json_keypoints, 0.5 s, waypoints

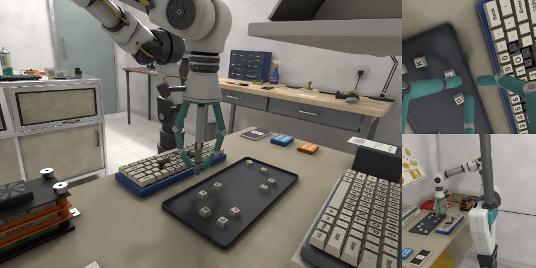R 500 -400 62, 0 1 -100, -64 77 1, 25, tips 0 -19 200, 16 9 200, -16 9 200. Base. Camera 802 -766 300, -60 73 -33, 76 65 7
{"arm": {"points": [500.4, -400.5, 182.4, 514.2, -416.8, 62.2, 485.5, -382.4, 62.6], "thumb": [0.0, -18.9, 199.6], "index": [16.3, 9.3, 199.6], "middle": [-16.2, 9.4, 199.6]}, "base": [0.0, 0.0, 0.000]}

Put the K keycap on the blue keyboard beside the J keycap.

{"arm": {"points": [570.0, -452.9, 156.7, 584.2, -471.0, 36.8, 556.5, -435.8, 36.6], "thumb": [0.0, -19.3, 199.4], "index": [16.1, 9.0, 199.6], "middle": [-15.9, 9.1, 199.7]}, "base": [0.0, 0.5, 0.000]}
